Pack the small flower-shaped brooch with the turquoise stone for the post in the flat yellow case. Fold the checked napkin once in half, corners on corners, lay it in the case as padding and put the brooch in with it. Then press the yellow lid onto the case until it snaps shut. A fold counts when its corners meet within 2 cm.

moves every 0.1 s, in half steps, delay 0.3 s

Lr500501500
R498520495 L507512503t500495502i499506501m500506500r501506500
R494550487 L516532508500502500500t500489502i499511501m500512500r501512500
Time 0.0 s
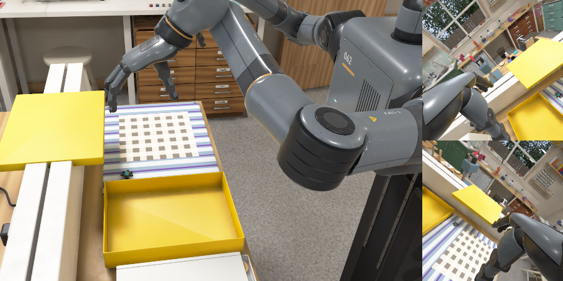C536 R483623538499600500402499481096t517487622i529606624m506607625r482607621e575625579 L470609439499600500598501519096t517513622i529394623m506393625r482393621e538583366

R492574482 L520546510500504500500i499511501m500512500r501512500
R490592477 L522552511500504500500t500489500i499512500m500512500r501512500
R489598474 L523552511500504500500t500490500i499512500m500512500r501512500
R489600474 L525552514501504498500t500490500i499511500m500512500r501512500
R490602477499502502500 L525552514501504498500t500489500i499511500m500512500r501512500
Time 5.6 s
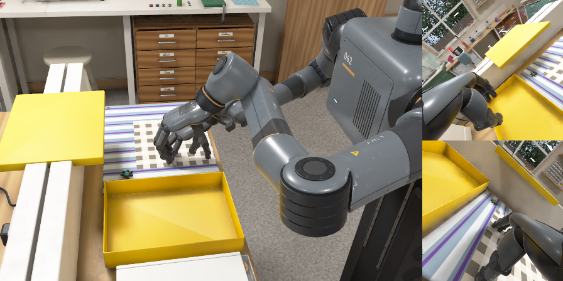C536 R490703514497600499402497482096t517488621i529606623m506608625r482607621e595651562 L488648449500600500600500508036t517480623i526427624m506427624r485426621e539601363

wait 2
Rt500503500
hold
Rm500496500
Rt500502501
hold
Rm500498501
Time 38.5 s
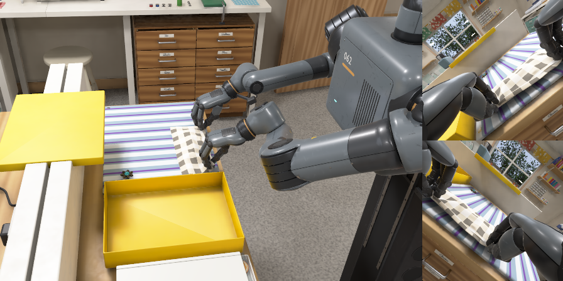C536 R500701553476597493407475475002t516538622i524556625m506558624r486558621e620637564 L507701507474597497596526511002t516462623i524443625m506442625r486442621e544636424

Ri500499500 Li500501500
Rt500501500
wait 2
R499494502t500499500i500501500m500501500r500501500 Lm500499500r500499500
R501472513t500494500i501506500m500506500r499507500 Lt500506500i501494500m500494500r499494500
R506448524t500488500i501512500m500512500r499511500 Lt500507500i501493500m500493500r499493500
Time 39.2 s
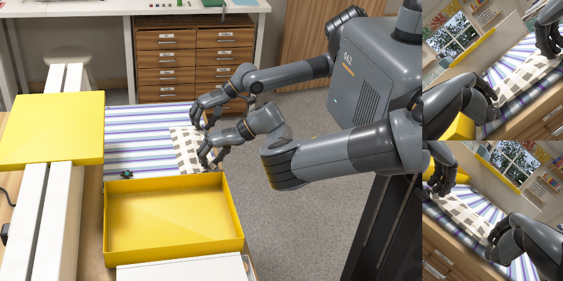C536 R500701553475597493407475475017t517530624i525563625m506563624r486563621e620637564 L507701507474597497596526511016t517470624i525437625m506437625r486437621e544636424

R505432530t500485500i501515500m500515500r499512500
R501422526r499511500
R492412514
R484406502e497476512 L501496496
R478404491e491508501 L507472488e495504481
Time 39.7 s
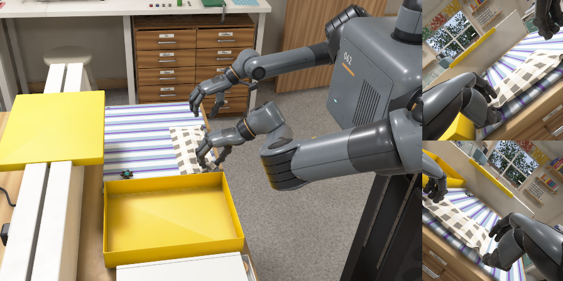C536 R501686559475597493407474475046t517516624i526578625m506578624r485576621e622627569 L507701507474597497596526510030t517476624i526430625m506430625r485430621e544636424

R473404487e476512506 L513446477
R462408494503502493500 L516432470499506497500
R448422501504506484500 L514430471499512497500
R438454515505508476500 L502454484497522497500
R437482525507510472500 L493480497495530496500
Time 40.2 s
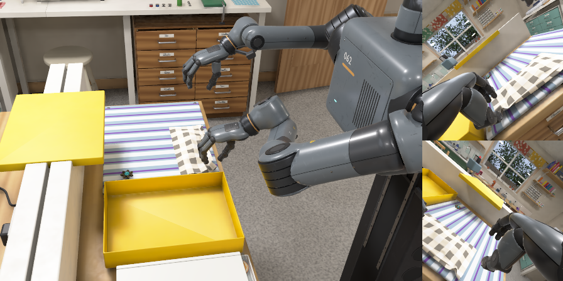C536 R495660558478597494406477475050t517514624i527580625m506580624r484580621e617624573 L509691503475597498596526509030t517477624i526430625m506430625r485429621e541635417

R445494526505508476500 L488492504496534494500
R460498519505506483500 L488494504496536494500
R481498510504504491500 L488496502496536494500
L490496503496536494500
L488496504498534495500
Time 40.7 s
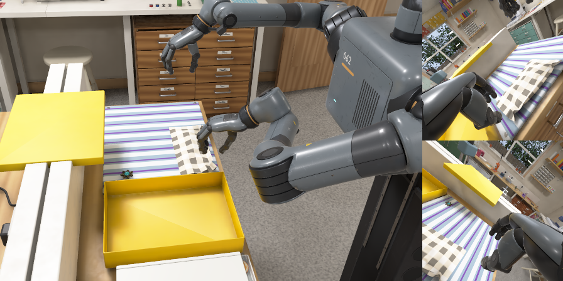C536 R480654563500600499402499481050t517514624i527580625m506580624r484580621e593613582 L508684501478598501596521481030t517477623i526430625m506430625r485429621e536629406

L487496506498534495500
L487498506497536492500
L486498503497536492500
L486498503496534494500
L488496504498534495500
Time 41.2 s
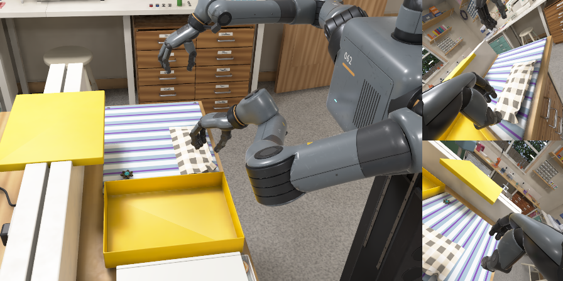C536 R480654564501600500402501482050t517514624i527580625m506580624r484580621e592612583 L505683503485599503585515449030t517477624i526430625m506430625r485429621e533623399

L488496504498534495500e489462489
L486496503496534494500
L487498506496536494500
L488500504496536494500
L487504501496534494500
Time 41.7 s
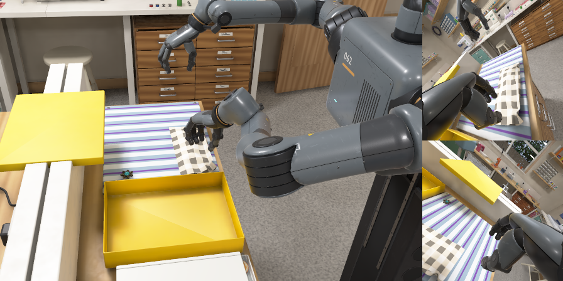C536 R480654564500600500402500482050t517514624i527580625m506580624r484580621e592612583 L501683504492600503561507421030t517477623i526430625m506430625r485429621e530614397

L487510501498534493500
L487518499497534492500
L486522497496534494500e497446542
L486520497497528497500e500460539
L492514499499520497500e501480530
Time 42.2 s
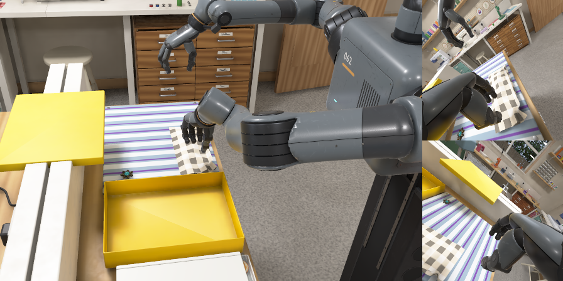C536 R480654564500600500402500482050t517514624i527580625m506580624r484580621e592612583 L498685505498600501535502406030t517477624i526430625m506430625r485429621e528602402

L498506499499510497500
hold
L501500498
hold
hold
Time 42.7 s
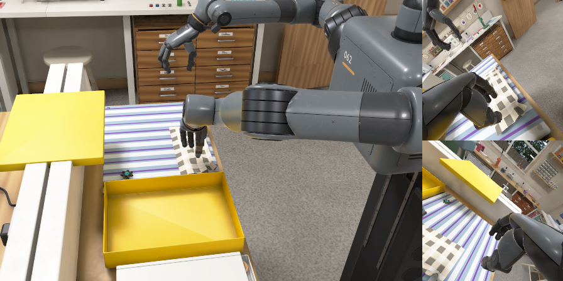C536 R480654564501600500402500482050t517514624i527580625m506580624r484580621e592612583 L496688504500600500519500402030t517477624i526430625m506430625r485429621e528597408

hold
hold
R502498501
hold
R500500500
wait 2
L499518502
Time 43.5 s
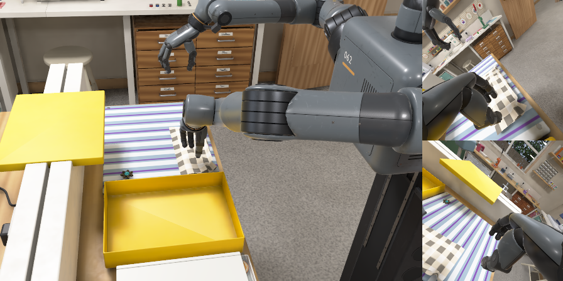C536 R480654564500600500402500482050t517514624i527580625m506580624r484580621e592612583 L496688504500600500519500402030t517477624i526430625m506430625r485429621e528597408

L499538504
L498548506
L496548505
L499542504
L499534504
L499518502
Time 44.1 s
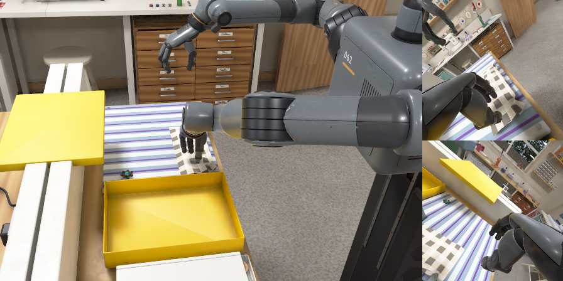C536 R480654564500600500402500482050t517514624i527580625m506580624r484580621e592612583 L495697505501600500519499402030t517477624i526430625m506430625r485429621e529604411

hold
L500500500
hold
hold
L500502500
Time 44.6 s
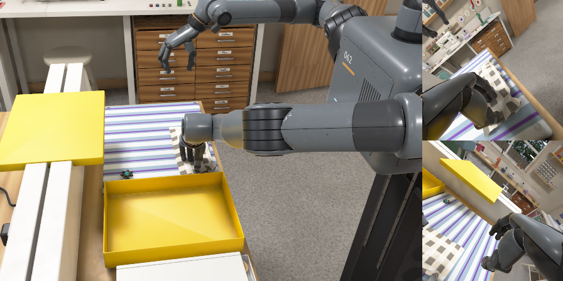C536 R480654564500600500402500482050t517514624i527580625m506580624r484580621e592612583 L495703506500600500520499402030t517477624i526430625m506430625r485429621e530608413

L500506500
L500508500
L501508498
hold
hold
hold
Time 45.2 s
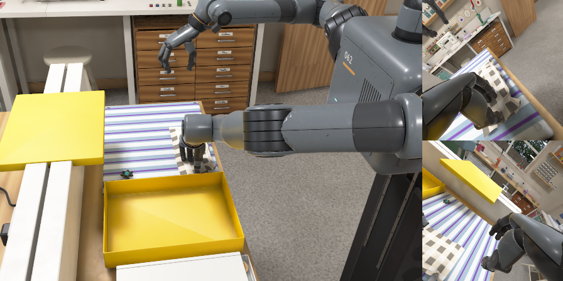C536 R480654564500600500402500482050t517514624i527580625m506580624r484580621e592612583 L495703506500600500519500402030t517477623i526430625m506430624r485429621e530609413

Lt500494500i500504500m500504500r500506500
hold
Li500505500m500505500r501506500
Lt500495500i500505500m500504500r501506500
Li500505500m500504500r501506500
Lt500495500i500505500m500504500r501506500
Lt500494500i500505500m500504500r501506500
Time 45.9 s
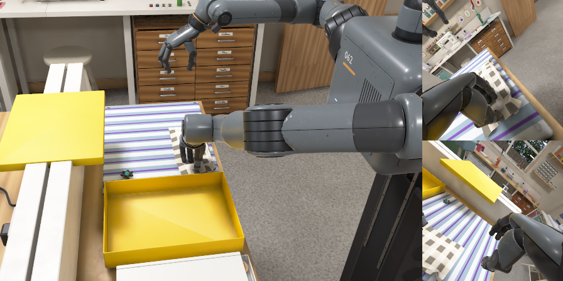C536 R480654564500600500402500482050t517514624i527580625m506580624r484580621e592612583 L495703506500600500520500402021t517472624i525435625m506436624r486437621e530609413

Lt500494500i500505500m500504500r501506500
L498506499t500493499i500505500m500505500r501506500
Lt501492499i499505500m500505500r501506499
L500508500i499505500m500505500r501506499
Lt500495500i499505500m500505500
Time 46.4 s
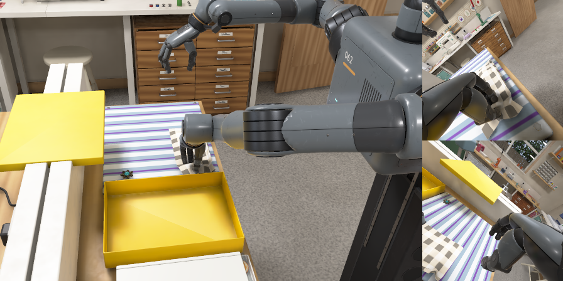C536 R480654564500600500402500482050t517514624i527580625m506580624r484580621e592612583 L495703506500600499520499402011t516468624i525442625m506441624r487445621e530609413

Lt500496500i499506499m500505500
Lt500495500i499506499m500505500
Lt500494500i500502500m500505500
L499510497t501490497i499507498m500503499
Lt503473488i498518492m500508495
